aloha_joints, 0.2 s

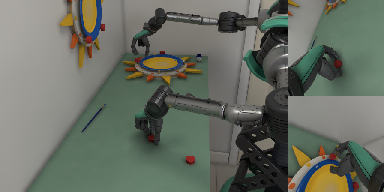R joints 86 25 -66 64 47 -70 40, 724 -154 91, 0 -1 -100, 100 -6 0, 43, tips 14 17 124, 24 76 125, 7 76 125, -10 40 66, -21 39 60. L joints 121 108 -122 118 101 -51 -40, 393 384 16, 0 1 -100, -73 68 1, 43, tips 15 -18 124, 23 -75 125, 6 -76 125, -10 -40 66, -22 -39 60. Torso joints 192. Base. Camera 18 1131 603, 42 -78 -46, -89 -46 -3
[2.103, 1.891, -2.127, 2.062, 1.767, -0.890, -0.706, 0.44, 0.015, -0.018, 0.124, 0.023, -0.075, 0.125, 0.006, -0.076, 0.125, -0.010, -0.040, 0.066, -0.022, -0.039, 0.060, 1.499, 0.439, -1.152, 1.109, 0.816, -1.220, 0.692, 0.45, 0.014, 0.017, 0.124, 0.024, 0.076, 0.125, 0.007, 0.076, 0.125, -0.010, 0.040, 0.066, -0.021, 0.039, 0.060, 0.192, 0.000, 0.000, 0.000]

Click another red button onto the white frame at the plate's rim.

[2.099, 1.891, -2.131, 2.061, 1.766, -0.882, -0.710, 0.45, 0.015, -0.018, 0.124, 0.023, -0.076, 0.125, 0.006, -0.076, 0.125, -0.010, -0.040, 0.066, -0.021, -0.039, 0.060, 1.499, 0.438, -1.152, 1.107, 0.816, -1.220, 0.692, 0.45, 0.015, 0.017, 0.124, 0.023, 0.076, 0.125, 0.007, 0.076, 0.125, -0.010, 0.040, 0.066, -0.021, 0.039, 0.059, 0.192, 0.000, 0.000, 0.000]
